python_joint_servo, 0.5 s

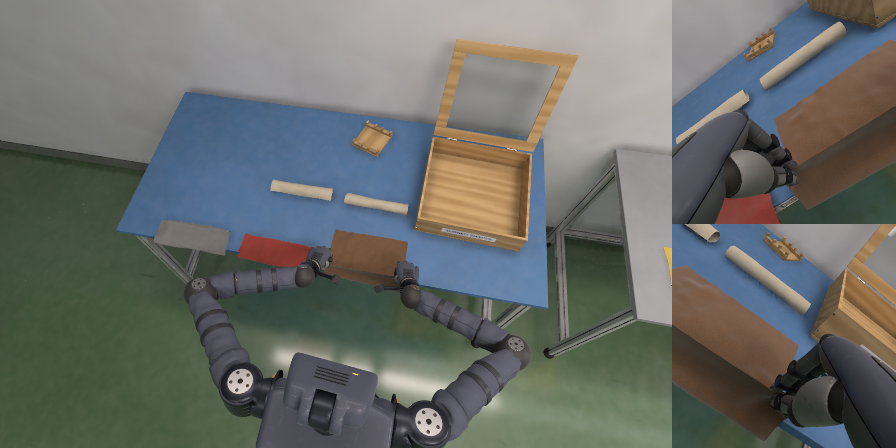R joints 74 45 -95 112 30 -60 83, 560 -125 923, 12 12 -99, 99 7 13, 0, tips 16 42 125, 22 52 126, 4 48 126, -13 47 122, -27 48 109. L joints 75 46 -96 112 30 -59 83, 562 130 925, 12 -11 -99, -99 7 -13, 0, tips 15 -42 126, 20 -54 126, 4 -49 127, -13 -47 122, -28 -49 110. Torso joints 735. Base. Camera 4 -65 2341, 45 12 -88, 20 -98 -4
right.servo_j([1.288, 0.789, -1.660, 1.949, 0.517, -1.041, 1.440])
right.gripper.move(0.000)
right.move_thumb(0.016, 0.042, 0.125)
right.move_index(0.022, 0.052, 0.126)
right.move_middle(0.004, 0.048, 0.126)
right.move_ring(-0.013, 0.047, 0.122)
right.move_little(-0.027, 0.048, 0.109)
left.servo_j([1.308, 0.799, -1.677, 1.949, 0.524, -1.029, 1.443])
left.gripper.move(0.000)
left.move_thumb(0.015, -0.042, 0.126)
left.move_index(0.020, -0.054, 0.126)
left.move_middle(0.004, -0.049, 0.127)
left.move_ring(-0.013, -0.047, 0.122)
left.move_little(-0.028, -0.049, 0.110)
torso.move(0.735)
base.move(0.000, 0.000, 0.000)

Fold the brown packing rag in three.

right.servo_j([1.395, 0.636, -1.666, 1.562, 1.134, -1.024, 1.046])
right.move_thumb(0.017, 0.060, 0.118)
right.move_index(0.020, 0.039, 0.121)
right.move_middle(0.005, 0.043, 0.123)
right.move_little(-0.027, 0.049, 0.109)
left.servo_j([1.399, 0.642, -1.664, 1.563, 1.129, -1.033, 1.045])
left.move_thumb(0.017, -0.066, 0.117)
left.move_index(0.020, -0.042, 0.122)
left.move_middle(0.005, -0.043, 0.123)
